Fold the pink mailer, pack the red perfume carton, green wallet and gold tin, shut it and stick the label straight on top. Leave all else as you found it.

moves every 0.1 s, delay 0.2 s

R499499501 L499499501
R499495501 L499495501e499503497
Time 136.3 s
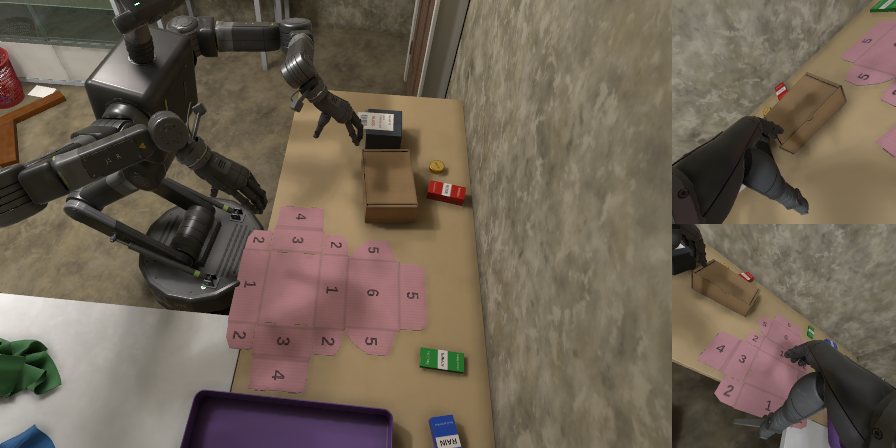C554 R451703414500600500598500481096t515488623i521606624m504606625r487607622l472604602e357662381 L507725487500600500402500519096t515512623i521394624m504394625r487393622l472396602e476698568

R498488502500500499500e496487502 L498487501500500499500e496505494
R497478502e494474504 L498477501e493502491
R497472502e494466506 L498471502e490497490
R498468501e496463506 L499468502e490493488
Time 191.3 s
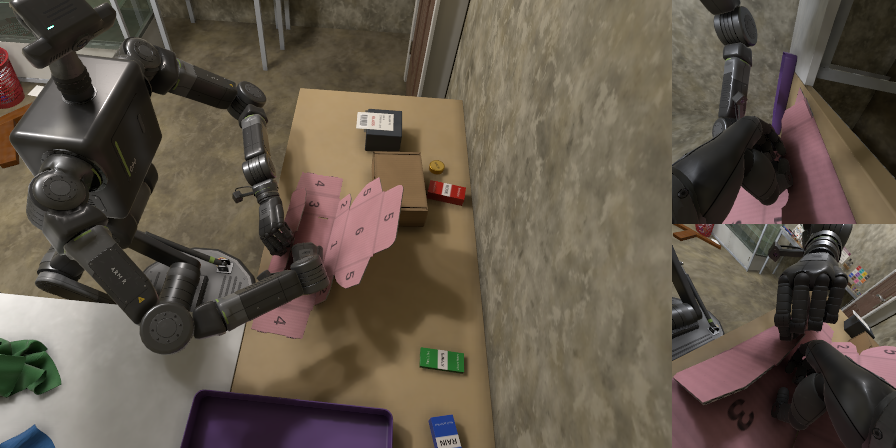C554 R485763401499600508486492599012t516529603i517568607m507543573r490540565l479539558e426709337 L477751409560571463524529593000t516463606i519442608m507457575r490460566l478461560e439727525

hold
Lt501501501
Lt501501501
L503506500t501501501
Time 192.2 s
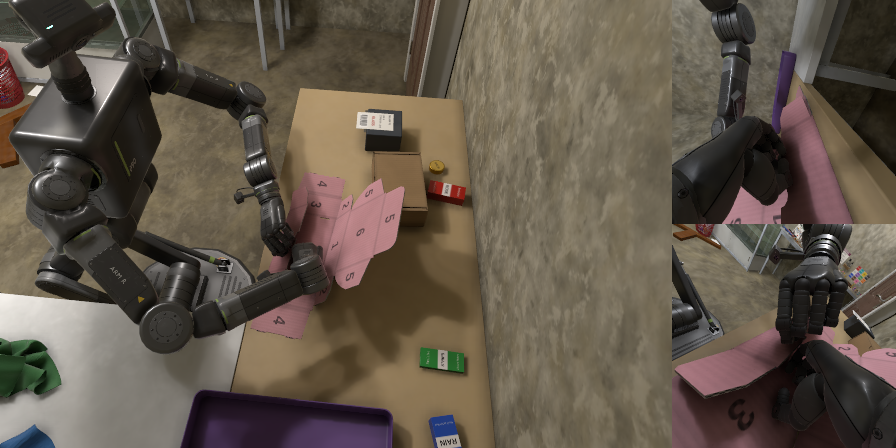C554 R485763401499600508486492599012t516529603i517568607m507543573r490540565l479539558e426709337 L478752409561570463524528593000t515463606i519442608m507457575r490460566l478461560e439727525

hold
L502509500t505504502i500499500
L493501502499502501500t505510503i499493500
L481491506500504501500t505517502i498488499
L468487513500503499500t503523500i498484499
L459488521501501496500t500525501i497483503
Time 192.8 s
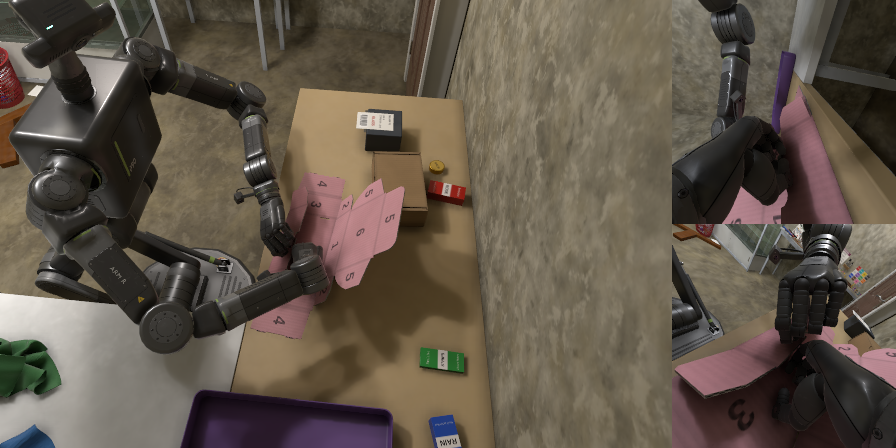C554 R485763401499600508486492599012t516528603i517568607m507543573r490540565l479539558e426709337 L477751410560571463525528593001t517465607i519440608m507457575r490460566l478461560e439727525

L465491533501500504500t499525508i498483512
L479487543500500515500t498517514i499483517
L495486545499501523500t498511513i500487512e506449547
L502486541499502525500t497506508i500490505
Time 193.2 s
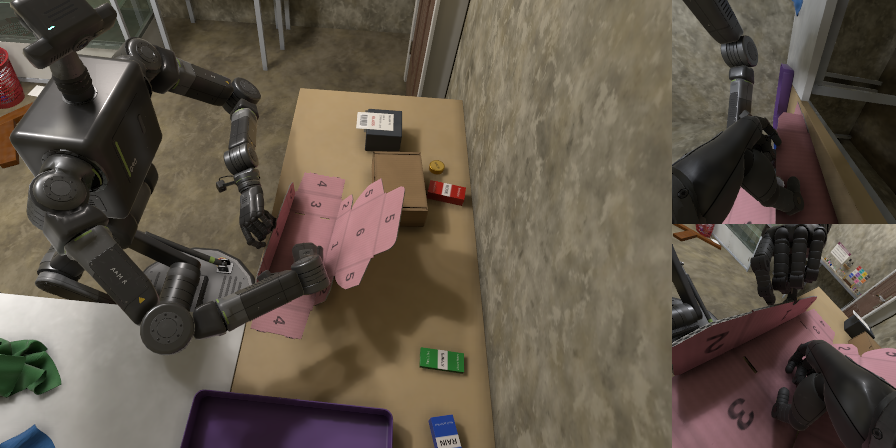C554 R485763401499600508486492599012t516529603i517568607m507543573r490540565l479539558e426709337 L465747415561570462528526592035t520490609i516422610m507457575r490460566l478461560e433728534

L506485538499502524500t497504503
L507484535498502522500t499502501i500494500e497461529
Re500502500 L508482533496502519500t498501500e488480523
L509481531494503517500t499500500e482497518
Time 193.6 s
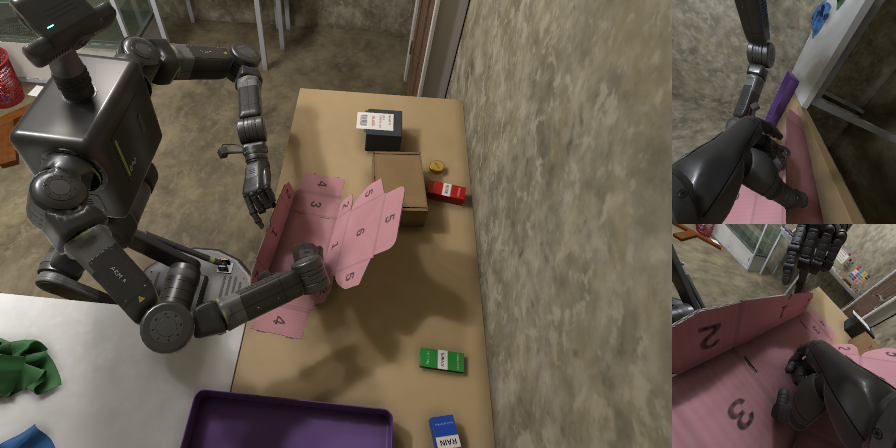C554 R485763401499600508486492599012t516529603i517568607m507543573r490540565l479539558e426709337 L461742434535585461519535592062t516507624i515402625m507457575r490460566l478461560e435708551

L509479534493505517500t499500500e478506515
L511475542492506520500e479506513
L510475539492506519500
L506484523495503512500
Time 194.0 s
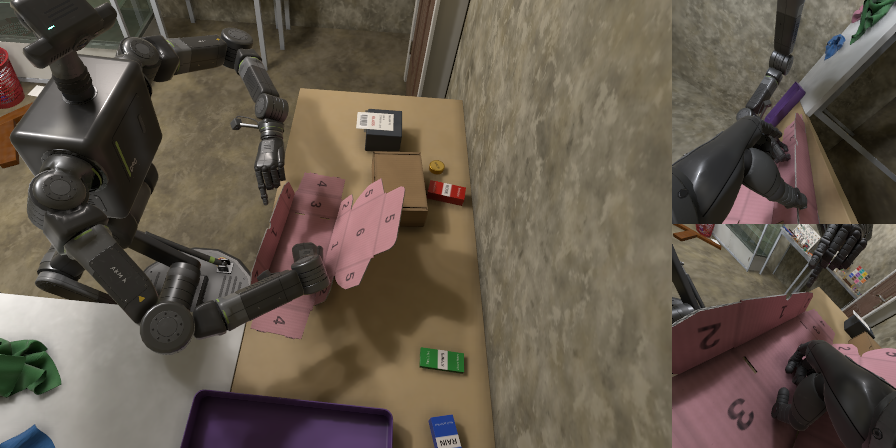C554 R485763401499600508486492599012t516529603i517568607m507543573r490540565l479539558e426708337 L463736445515588455514543589064t515507624i515399625m507457575r490460566l478461560e429704559

hold
L500500499500500501500
hold
hold
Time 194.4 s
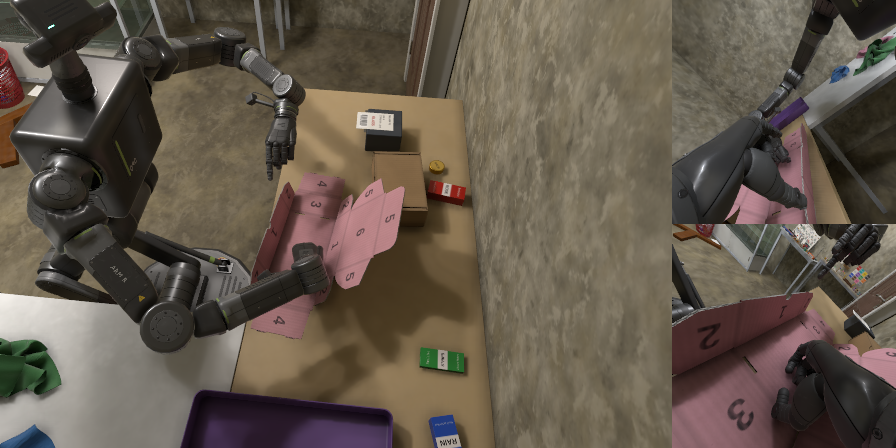C554 R485763401499600508486492599012t516528603i517568607m507543573r490540565l479539558e426708337 L466728458495585447509553584064t515507624i515399625m507457575r490460566l478461560e425704562

hold
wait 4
L502510507493502501500
L504521514487503502500
L504529517483504503500
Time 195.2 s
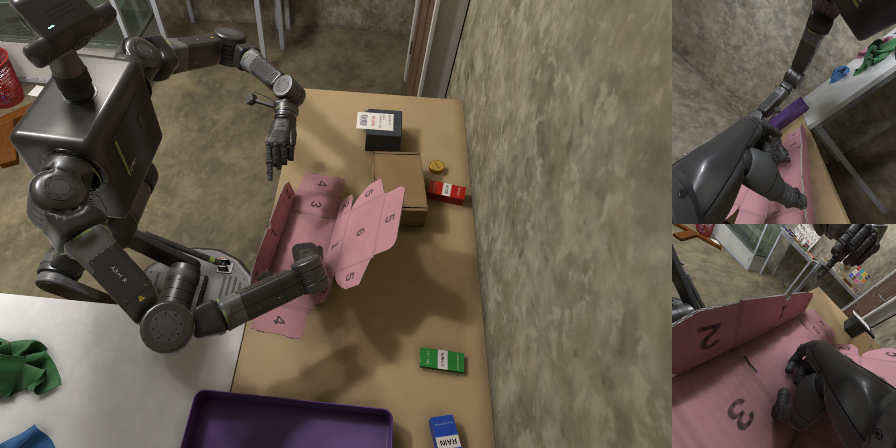C554 R485763401499600508486492599012t516529603i517568607m507543573r490540565l479539558e426708337 L466728458495585447509553584064t515507624i515399625m507457575r490460566l478461560e425704562

L503529514483504502500
L506532506487503501500
L510535496492502501500e504523481
L509527482
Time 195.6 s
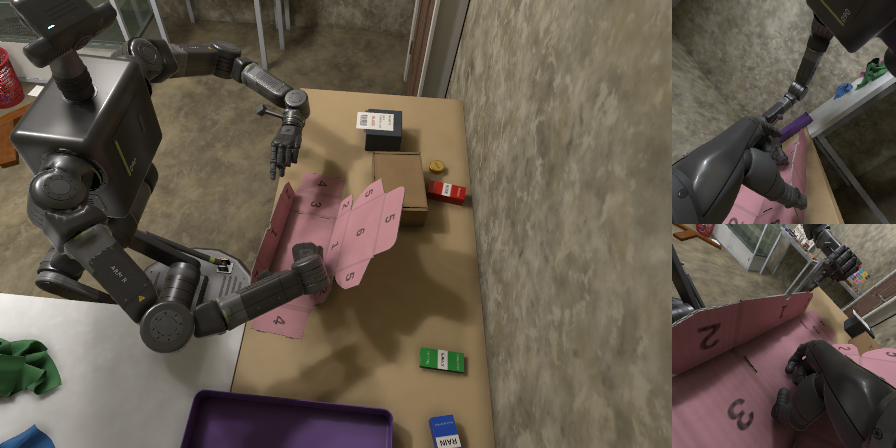C554 R485763401499600508486492599012t516528603i517568607m507543573r490540565l479539558e426708337 L467737463489572432511569571064t515507624i515399625m507457575r490460566l478461560e419714560

L508515473
L518503476
L532496484500500500500
L537491483
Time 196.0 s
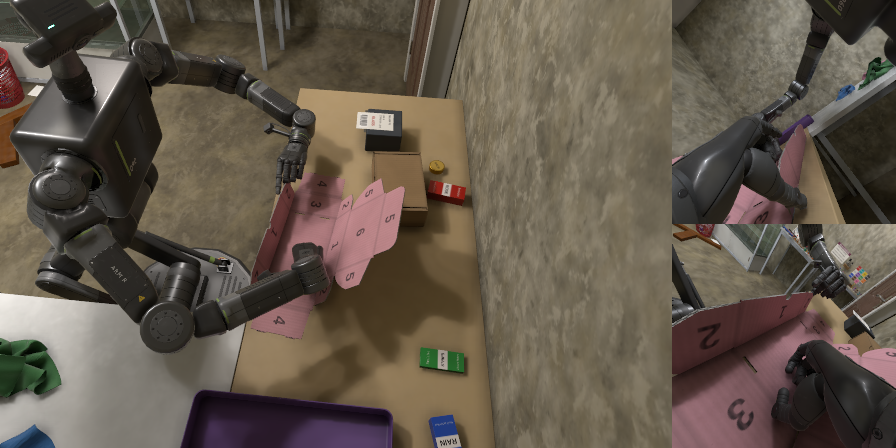C554 R485763401499600508486492599012t516529603i517568607m507543573r490540565l479539558e426708337 L470748456487567427512574566064t515507624i515399625m507457575r490460566l478461560e421722552

L533490474e529498472
L522490464e526498473
L510492460e519500476
L495495458t498499500e509504482
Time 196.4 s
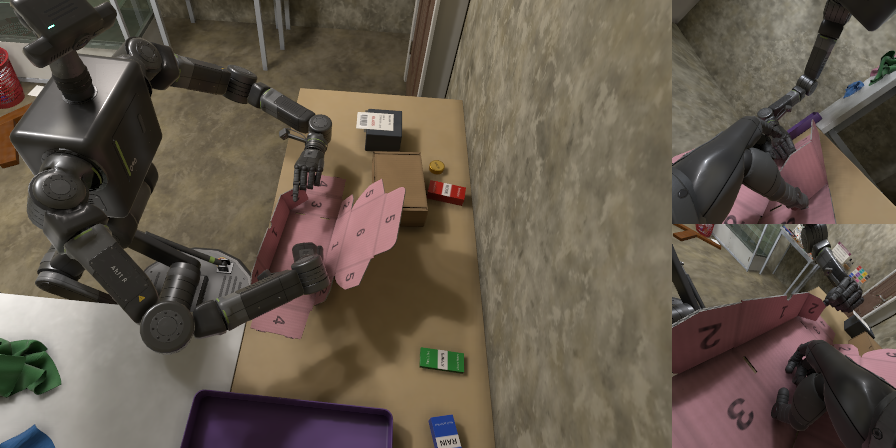C554 R485763401499600508486492599012t516529603i517568607m507543573r490540565l479539558e426708337 L483745448487567427511575566065t517508624i515399625m507457575r490460566l478461560e431723542

L484499461
L472505468t498498501
L468508476
L477506487t500497501
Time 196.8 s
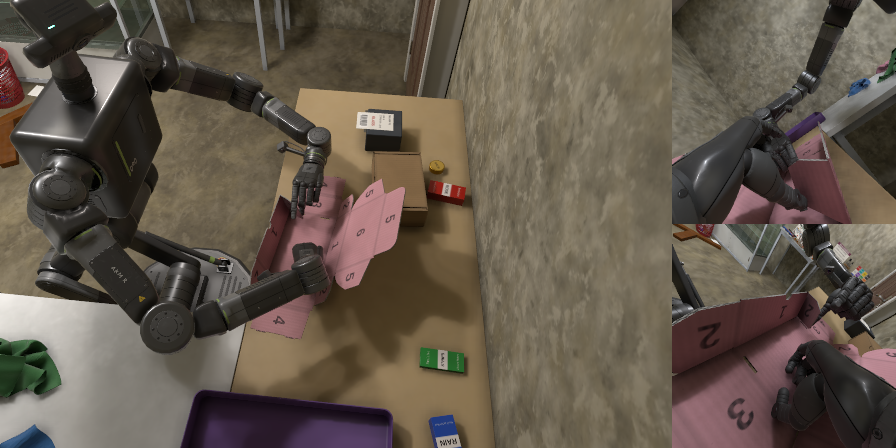C554 R485763401499600508486492599012t516529603i517568607m507543573r490540565l479539558e426708337 L480743432487567427512574566066t514509624i515399625m507457575r490460566l478461560e436724534

L493502497
L517495511t502498501
L533491524e512488500
L535493539t502500500e509486507
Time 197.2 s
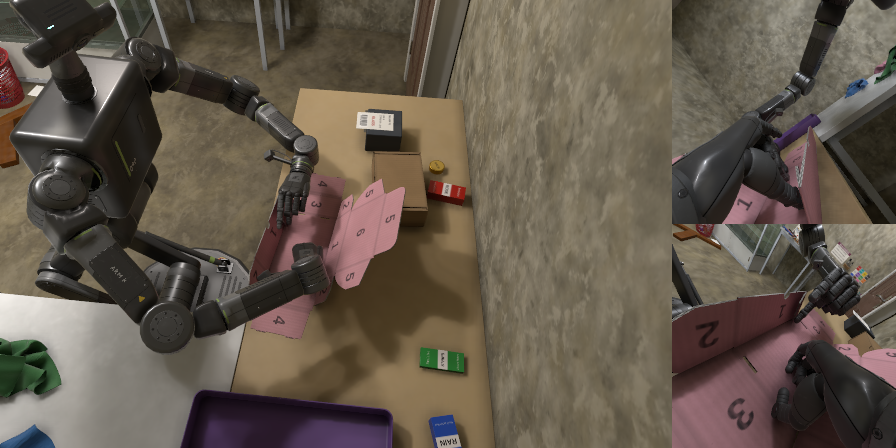C554 R485763401499600508486492599012t516529603i517568607m507543573r490540565l479539558e426708337 L473745428487567427512574566063t513506625i515399625m507457575r490460566l478461560e433727534

L527498547t501501500e502488512
L529500547t500502499e504490507
L537498541e513488496
L541499532500500498500e520487486
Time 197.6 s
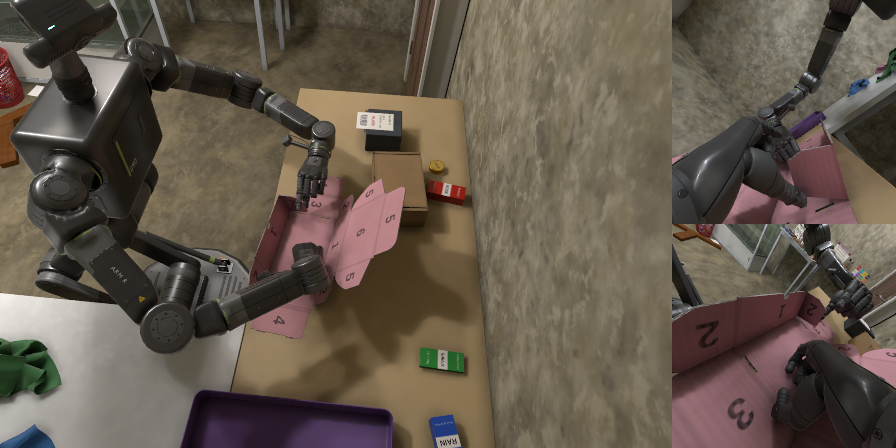C554 R485763401499600508486492599012t516529603i517568607m507543573r490540565l479539558e426708337 L486743443487567427512574566064t515507625i515399625m507457575r490460566l478461560e436723536

L540500525500500495500
L530503513499500489500
L520507501498500484500
L514509494497500481500
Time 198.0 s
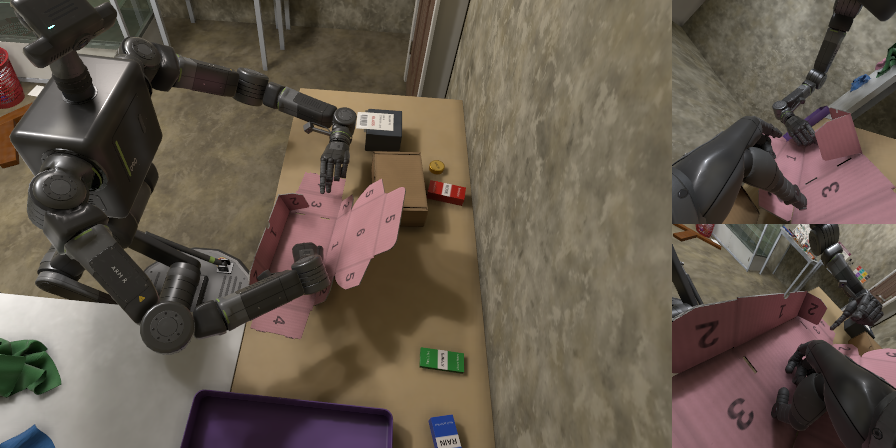C554 R485763401499600508486492599012t516529603i517568607m507543573r490540565l479539558e426708337 L502743456490567426515574565065t515508624i515399625m507457575r490460566l478461560e442718532

L514510493497500480500
L514510494497500480500
L513510492497500481500
L507507483498500486500
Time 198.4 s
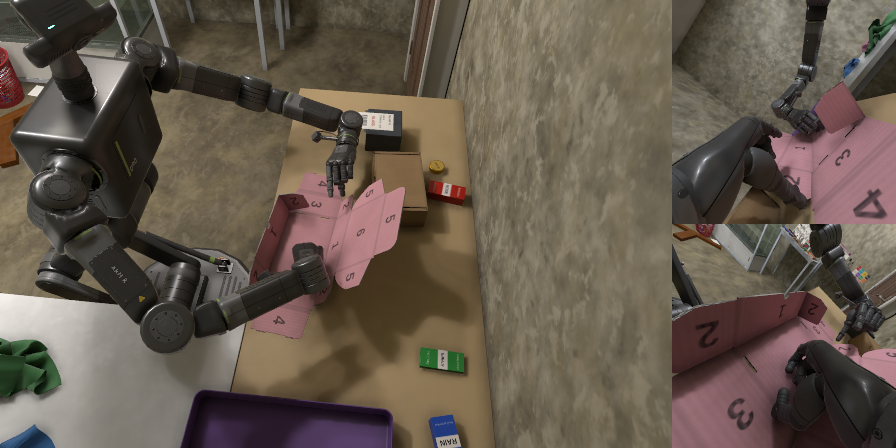C554 R485763401499600508486492599012t516529603i517568607m507543573r490540565l479539558e426708337 L508747454507564423534571562065t515508624i515399625m507457575r490460566l478461560e445718526

L498503476499500492500
L484496484500500500500e489508515
L472489496501500506500t502500500e482507532
L465483494502500511500t503496502
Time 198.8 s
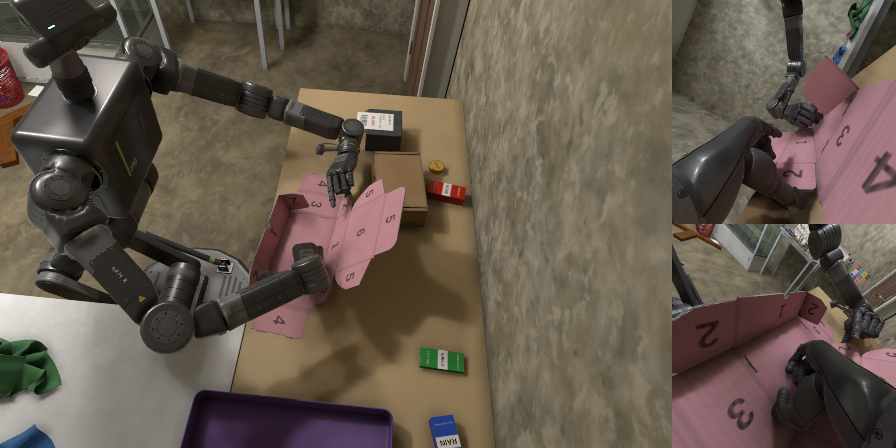C554 R485763401499600508486492599012t516529603i517568607m507543573r490540565l479539558e426708337 L510749448517559421545566560067t514510623i515399625m507457575r490460566l478461560e446720520

L468480484502500514500t503496501
L476482472502500514500t502497501
L485487464501500511500t501497501
L494495460501500506500t501497501
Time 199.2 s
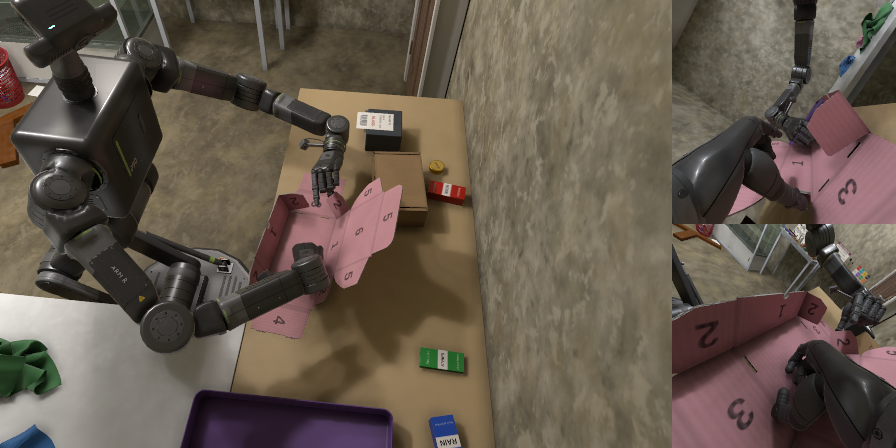C554 R485763401499600508486492599012t516529603i517568607m507543573r490540565l479539558e426708336 L499744445510563423537569562066t515509624i515399625m507457575r490460566l478461560e440722531

L502502459500500503500e512501473
L511510462e514499465
L516514467e514499461
L512511480e509500473
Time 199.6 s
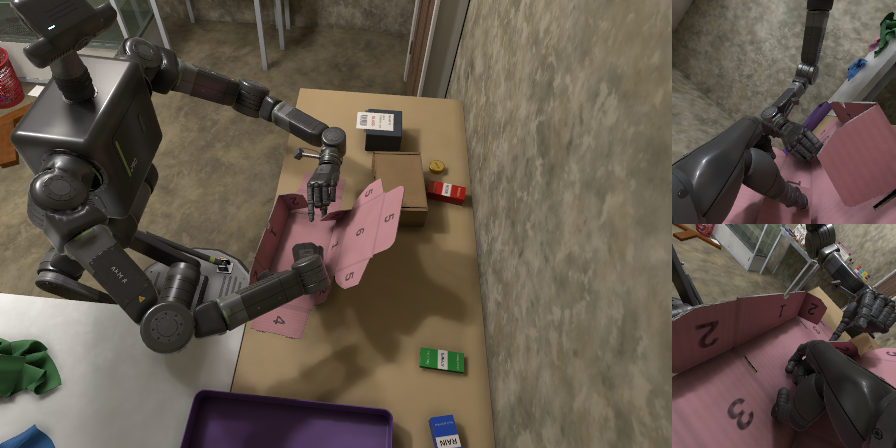C554 R485763401499600508486492599012t516529603i517568607m507543573r490540565l479539558e426708336 L496742429503565424529572563064t516507624i515399625m507457575r490460566l478461560e442723525

L504504494
L492493516t499499500
L484485533
L487486547500500498500t498501500
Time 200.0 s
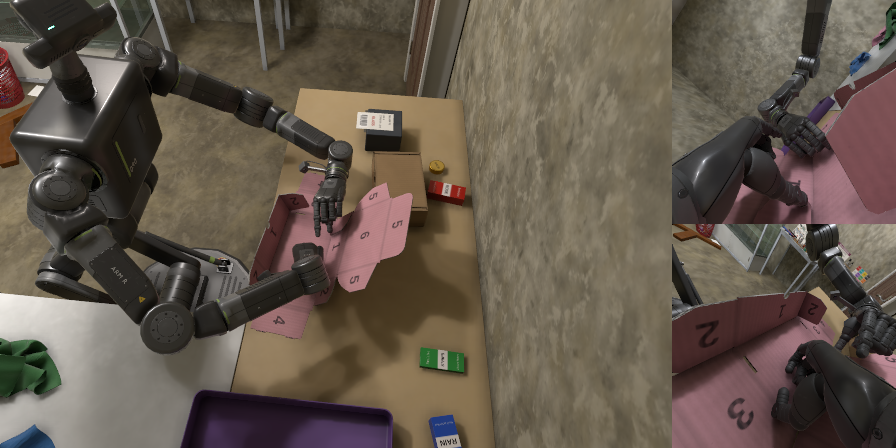C554 R485763401499600508486492599012t516529603i517568607m507543573r490540565l479539558e426708337 L499745422503565424529572563062t517505625i515399625m507457575r490460566l478461560e446722515

L495493549t499502500e487496536
L501499543500500503500e493493525
L504499536501500510500t500501500
L505497529502500515500
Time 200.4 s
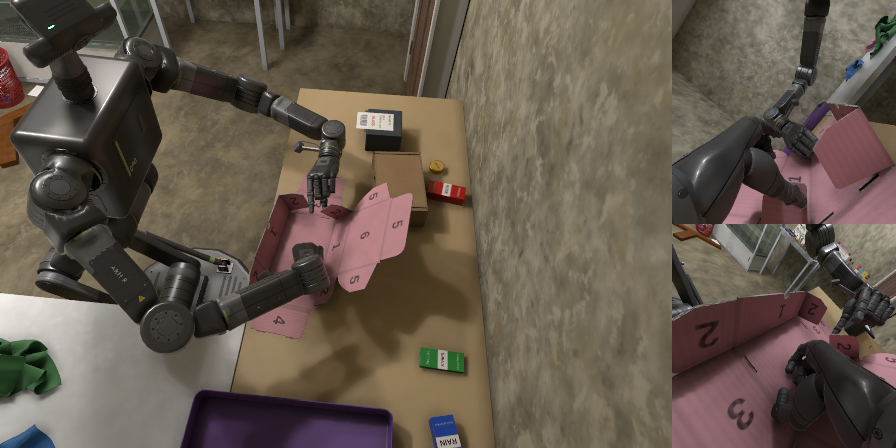C554 R485763401499600508486492599012t516529603i517568607m507543573r490540565l479539558e426708337 L495741440504565424530572563063t515506625i515399625m507457575r490460566l478461560e441722529

L504496526504500516500
L500491519507499513500
L496485512511499508500
L493479505515498503500
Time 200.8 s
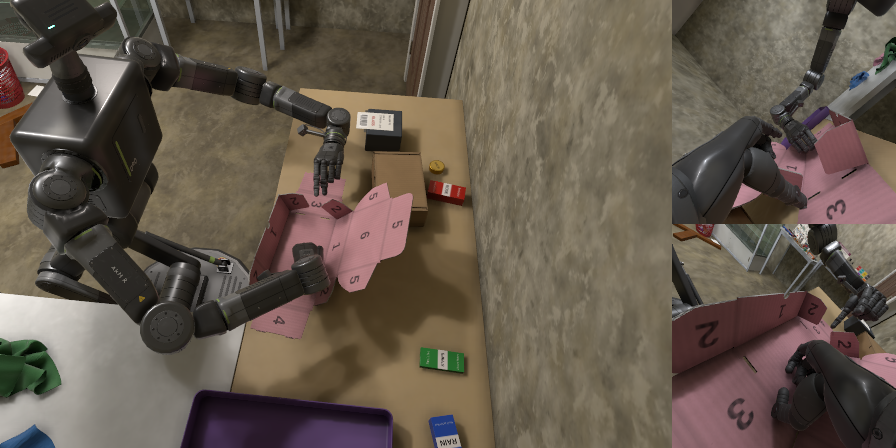C554 R485763401499600508486492599012t516529603i517568607m507543573r490540565l479539558e426708337 L497740451492567427516574566064t515507625i515399625m507457575r490460566l478461560e440719535

L491477500516497500500
L493484498511498499500
hold
L500499499
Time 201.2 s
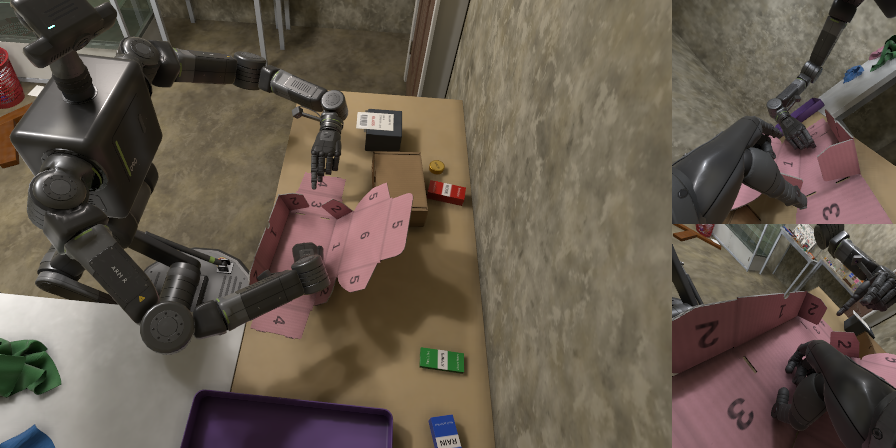C554 R485763401499600508486492599012t516529603i517568607m507543573r490540565l479539558e426708337 L494732454491580441511560579064t515507625i515399625m507457575r490460566l478461560e440711542

hold
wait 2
L500500500
R498510500 L500500502500499500500 B500500498
R499510504500498501500 L499500505 B500500494
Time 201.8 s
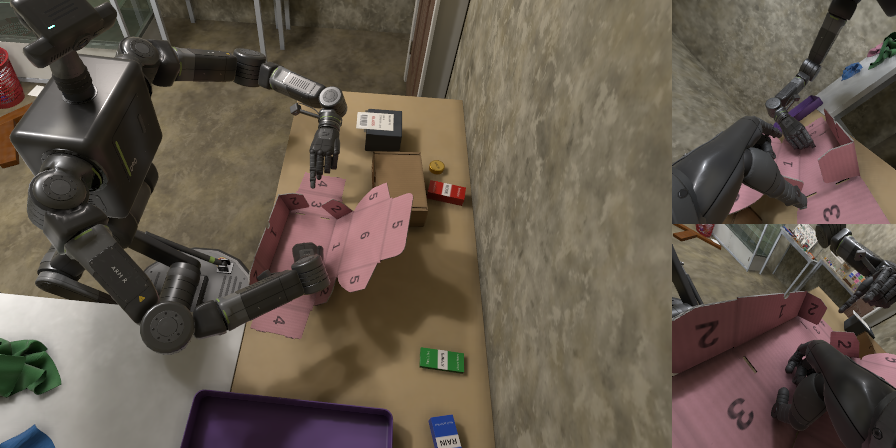C554 R485763401499600508486492599012t516529603i517568607m507543573r490540565l479539558e426708337 L493732454491581442511559580064t515507625i515399625m507457575r490460566l478461560e441709543

R500510507500497501500 L499500509500498500500e495496509 B500500490
R501510510501497501500 L498500512500497500500 B500500486
R502510513501496501500 L498499515500496500500 B500500483
R503510515501496501500 L498499517500496500500 B500500481
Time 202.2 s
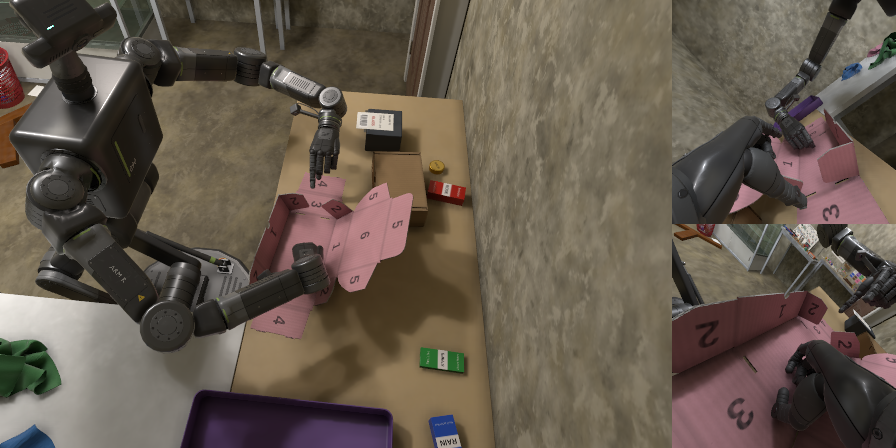C554 R485763401499600507486493599012t516529603i517568607m507543573r490540565l479539558e426708337 L493732454491581442511559580064t515507625i515399625m507457575r490460566l478461560e441709544

R503510517500495501500 L498499518500496500500 B500500479
R504510517500495501500 L498500519500496500500 B500500478
R504510518501495501500 L497500519500495500500 B500500478
R503510517501495501500 L498499519500495500500 B500500479
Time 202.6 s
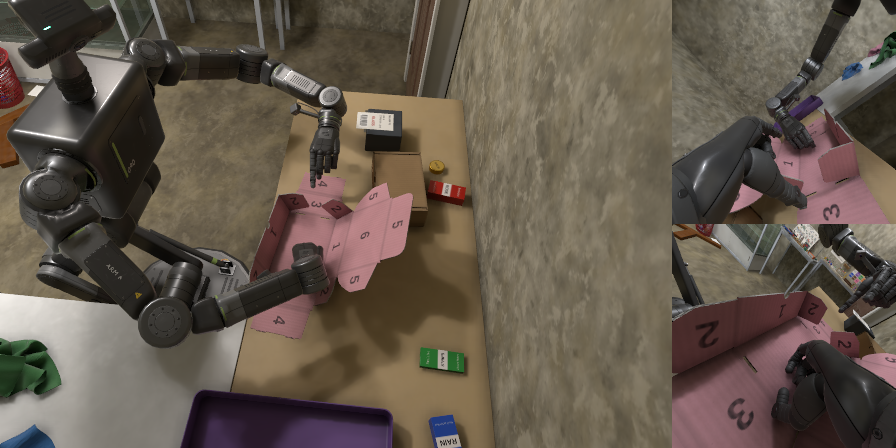C554 R485763401500600507486493599012t516529603i517568607m507543573r490540565l479539558e425709339 L493732454492581442511559580064t515507625i515399625m507457575r490460566l478461560e442708546

R503510515501496501500 L497500516500496500500 B500500481
R502510513500496502500 L498500514500497500500 B500500483
R501510510500497501500 L498500511500498500500 B500500486
R500510507501497501500 L499499508500498500500 B500500490
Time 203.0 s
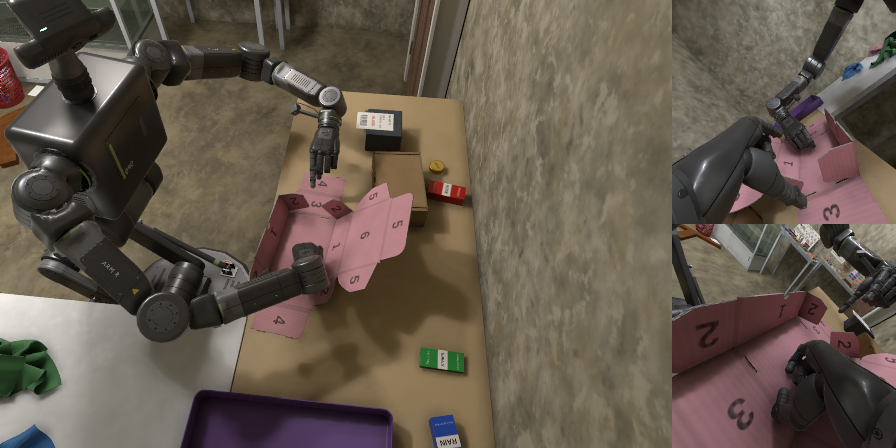C554 R485763401500600508486492599012t516529603i517568607m507543573r490540565l479539558e423709342 L493732454492581442511559580064t515507625i515399625m507457575r490460566l478461560e443707548

R499510503 L499499504 B500500494
L500499501
hold
hold
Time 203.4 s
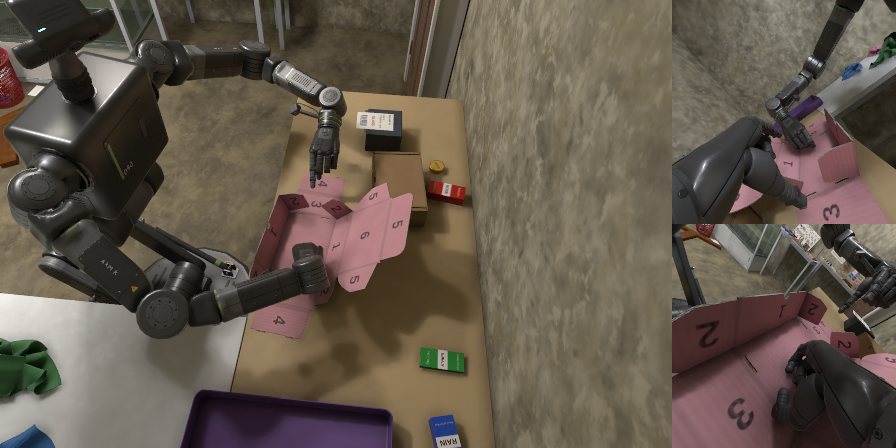C554 R485763401499600508486492599012t516529603i517568607m507543573r490540565l479539558e423709344 L493732454492581441512559580064t515507625i515399625m507457575r490460566l478461560e444706549

hold
R502492501497510493500t501496505i499501503 L498500496506497500500t500497500i500503500
R504485503495520487500t503489514i498510513l500500501 L496501493511493500500t500491500i500509500
R504479504495525483500t500476520i497525519m499500501r500500501 L493501492514491500500t500489499i500511498
R501478504496524484500t499470515i499529513 L492500492515490500500t500490495i500511493
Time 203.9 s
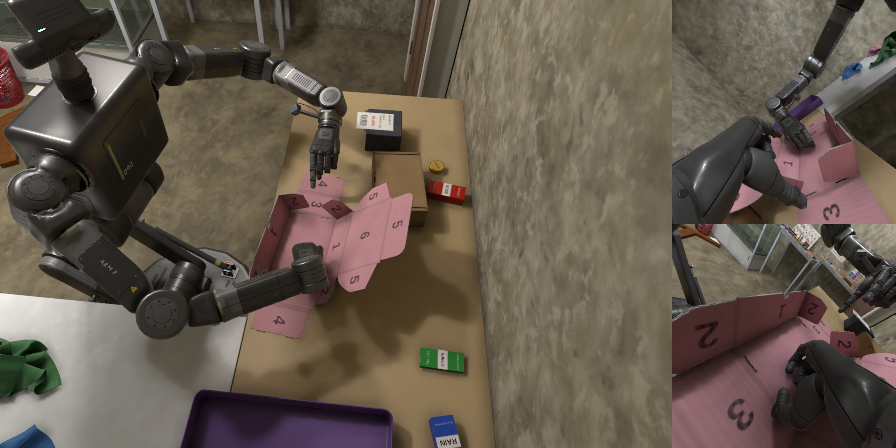C554 R486763401502600506489495599013t517528605i517568607m507543573r490540565l479539558e422709343 L494732454492582443511557581063t515506625i515400625m507457575r490460566l478461560e444706549

R500469503498516489500t500476507i501523504m500500501 L492500492514490500500t500490489i500512485
R500460502500508494500t498488500i501508499 L494501490514490500500t501489484i501511485
R496457501502503499500t498496499 L494502489513490501500t501491487i502510490
R489460500504501501500e498483490 L494502488513490501500t501489492i502510496
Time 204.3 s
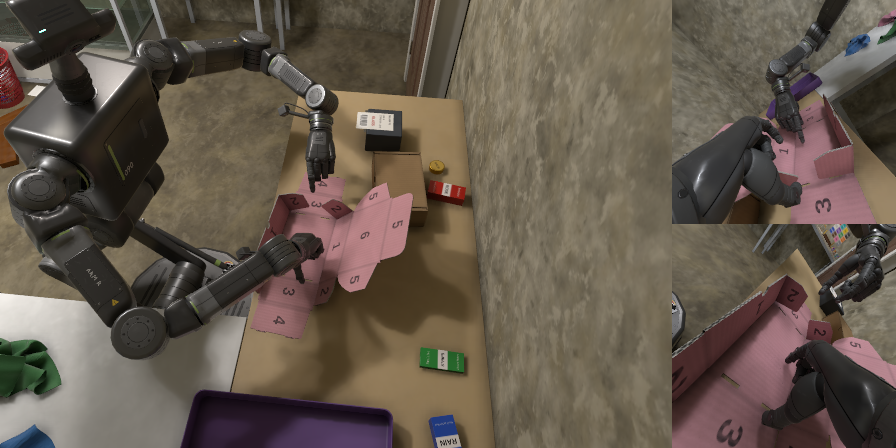C554 R488753402522597495519500598060t517496625i515600625m506543574r490540566l479539559e415706333 L491733451499592460499540592040t515492620i515417618m507457575r490460566l478461560e445699551

R479465500508501503500 L493502485513489501500t500496498i500501498m500500499
R470470500511501504500 L493502481512489502500t501491497i501507497m500500498r500500498l501500498
R462478501514502506500 L493502478510488502500t500498499i500503500m499500500r500500499l501500500
R458482501516502506500 L493502476510487502500t500498500i500503501m500500501e519493478
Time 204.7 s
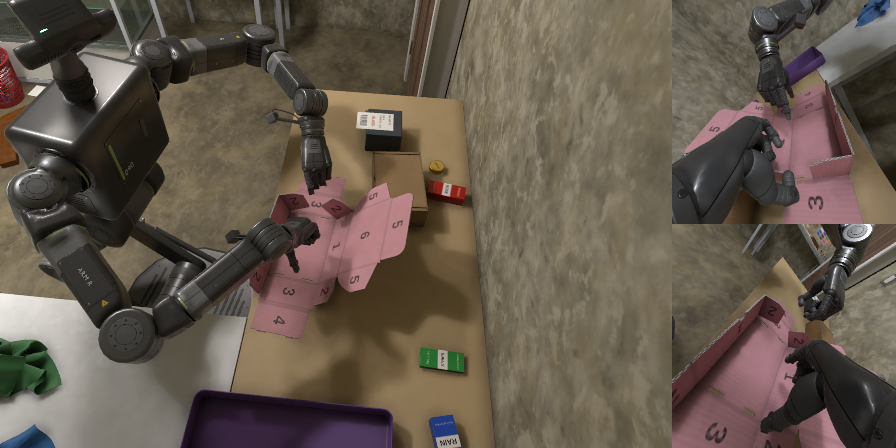C554 R486739403523597498522497598063t515493624i515598626m506543574r490540566l479539559e413699328 L490735448501597475488525596023t516480607i517428608m507457575r490460566l478461560e449694549

R456485499517502506500 L493503476509487502500t500500501r500500501l500500501e519494476
R458487495517502505500 L494505478508488502500t500497499i500504499m500500499r499500500l500500499
R463492489518502503500 L495509480506489502500t501490497i502510496m500500497r500500497l500500498
R469497484518501501500 L496511483505491502500t501500500i500499500m500499500r500500501l500500501
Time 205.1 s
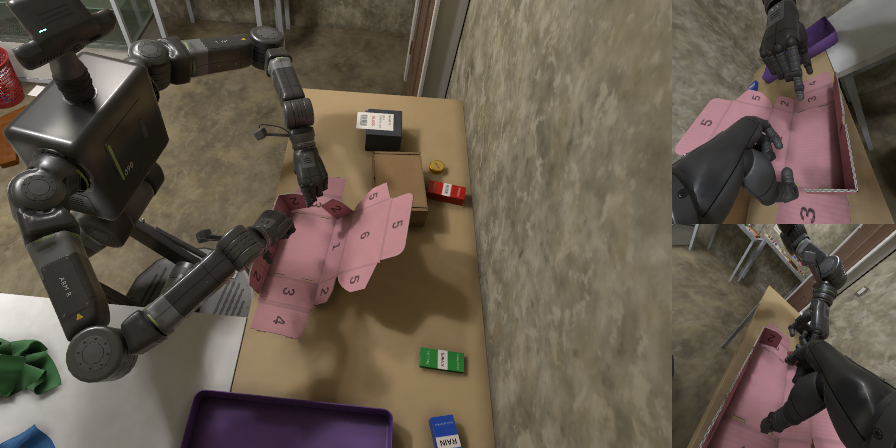C554 R468730404516597520526477594063t515492624i515597626m506543574r490540566l479539559e401701320 L487736439502600491469509595017t517476607i517431607m506457574r490460566l479461559e456691541

R475504476518500499500 L496514485505492502500t500503501m500500501r500500501l500500501
R480510472518499497500 L496515487504493501500m500500502
R485517471518498495500 L497520492503496500500
R489522475519497495500 L499524497
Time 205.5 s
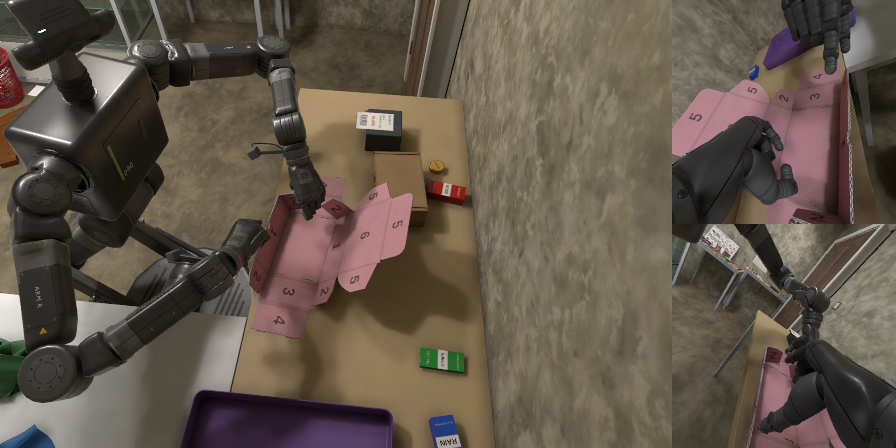C554 R455728399515589542528455585063t515492624i515597626m506543574r490540566l479539559e382703314 L485740432500600499457501590013t517473606i518433607m506456574r490460566l479461559e461693532

R492526481519495495500e482524509 L500526501500500500500
R494527486518495495500e490526512 L500525501
R497518492512497496500 L499516501
L499506501
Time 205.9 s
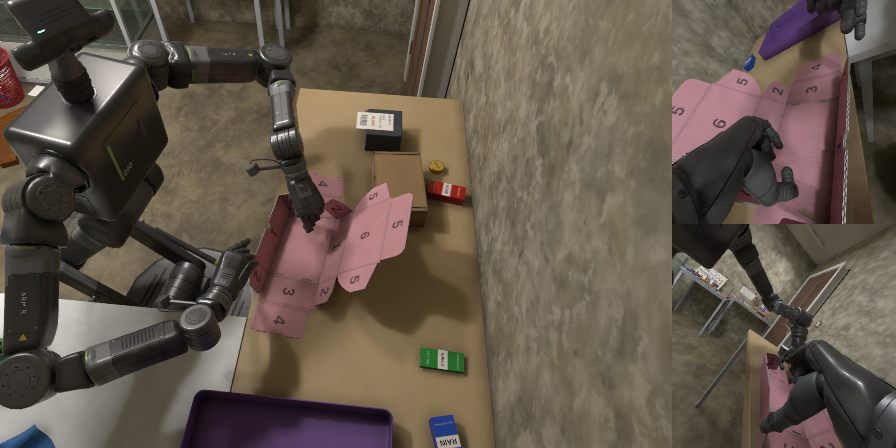C554 R451734390518577561523436573063t515492624i515597626m506543574r490540566l479539559e368711314 L485748430499600502454498589016t517476606i517431607m506457574r490460566l479461560e462698528

R499500501500499499500
hold
hold
R500499501
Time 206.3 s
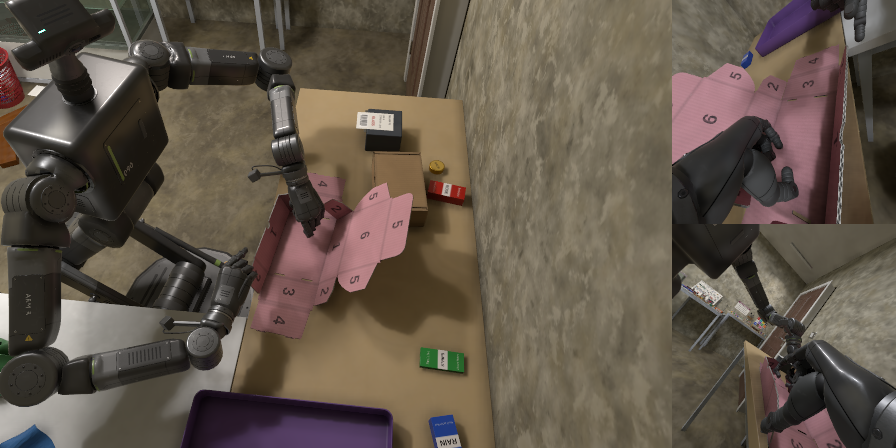C554 R450740387519566572517425564063t515492624i515597626m506543574r490540566l479539559e367715317 L485754430499600502454498589016t517476606i517431607m506457574r490460566l479461560e461700528

hold
L499499502
R500500501 L499498502
hold
hold
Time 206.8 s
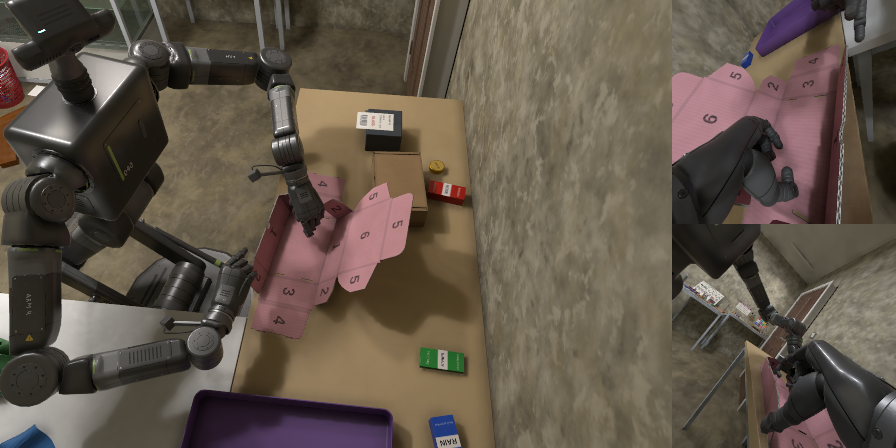C554 R450740387519567572516426565063t515492624i515597626m506543574r490540566l479539559e367716317 L485754430499600502454498589016t517476606i517431607m506457574r490460566l479461560e461700528

hold
L499511501
L499522501
L498525501
R501501501 L499518500
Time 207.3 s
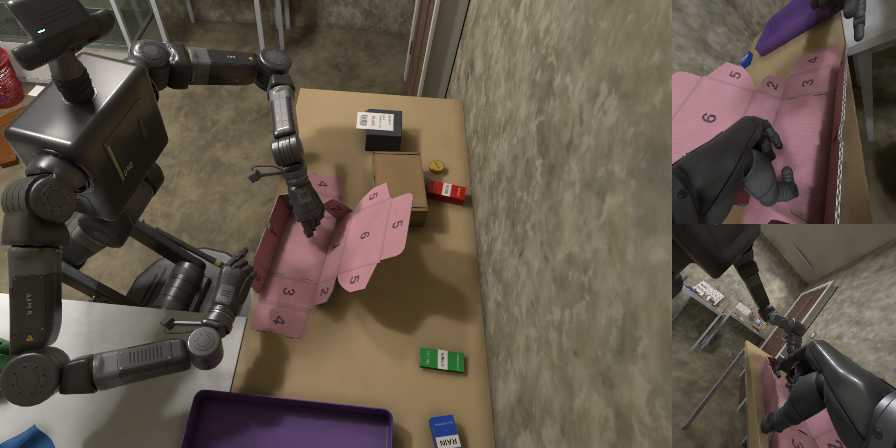C554 R450740387519567572516426565063t515492624i515597626m506543574r490540566l479539559e367716317 L485756430499600502454498589016t517476606i517431607m506457574r490460566l479461560e461700528

R507513503 L499514500
R513524507 L500512501
R514522515 L499510502
R515510521 Li499499502
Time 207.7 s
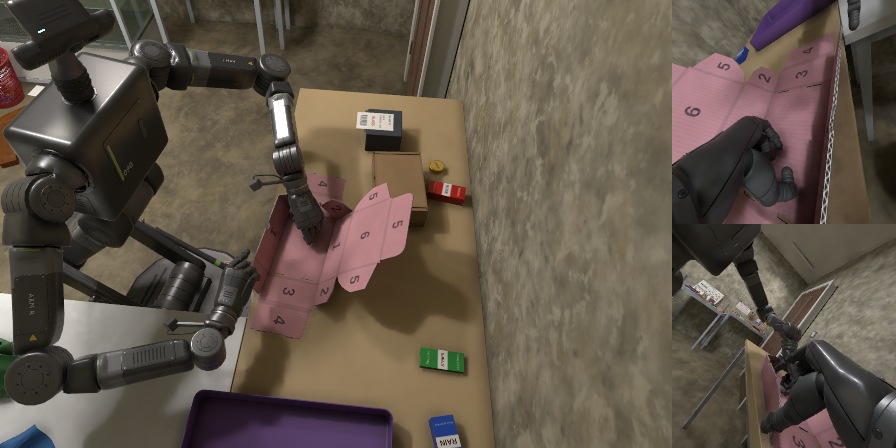C554 R452744388519567572516426565063t515492624i515597626m506543574r490540566l479539559e368717318 L485763430500600501454499589016t517476606i517432606m506457574r490460566l479461560e459704528

R524500513e523506509 Lt500499501i500500502
R535493501e531502509 Lt500496500i500503501m500500498r500499498l500500498
R541489501e535500511 Lt501493499i501505499m500500497r500500497l501500497
R540488512e536502514 Li501505499m500500497r500500497
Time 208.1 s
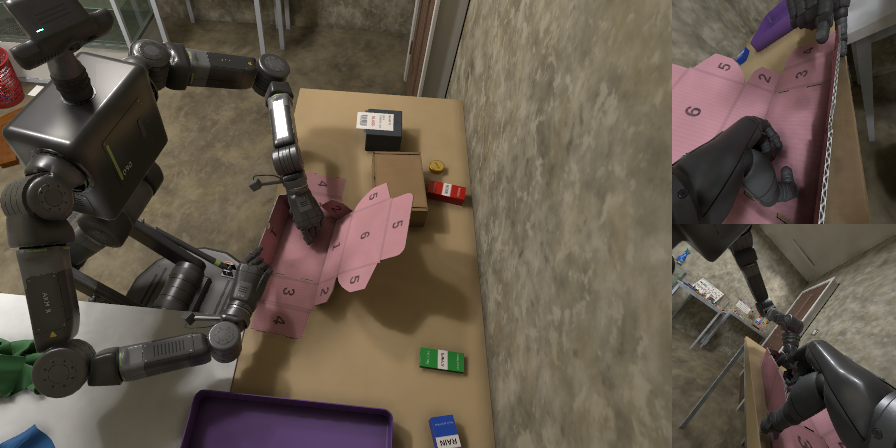C554 R459747393519567572516426565063t515492624i515597626m506543574r490540566l479539559e376723323 L485763430500600501454499589016t517475605i517432606m506457574r490460566l479461559e459705528

R533488525e533502515 Lt500496500i500504500m500500497r500500497l501499497
R524490534t498501500e527504515 Lt500499501i500501502m500500497r500500497
R511494540e517506513 Lt500501502i499499503m500500497r500500497l500500498
R500500542t498502501e509508511 Lt500502502m500500497r500499498l500499498e501499499
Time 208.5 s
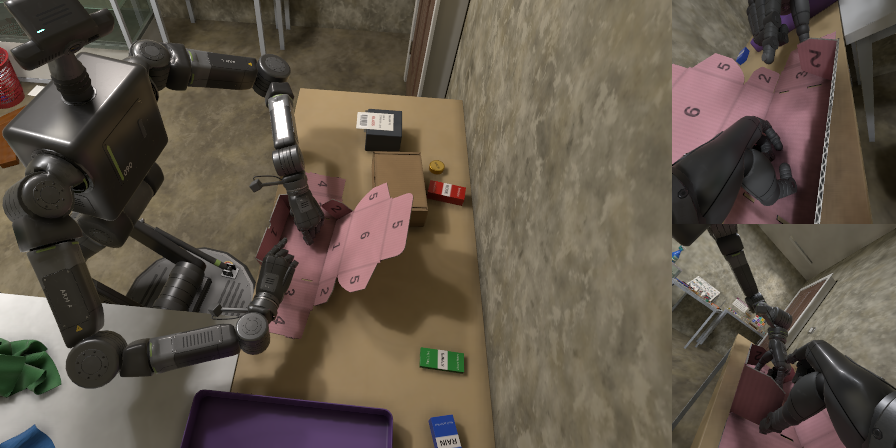C554 R473744397518567572516426565064t517491624i515597626m506543574r490540566l479539559e390723328 L485763429500600500454500589010t517471604i518435604m506457571r490460562l479461556e459705527

R487506540t498503501 Lt500503502i499498503l500499499
R481509534 Lm500499500r500499501l500500501
R483508522 Lt500504502i499497503m500500502r500500502
R494502507t501502501 Lm500500503r500500502l500501502
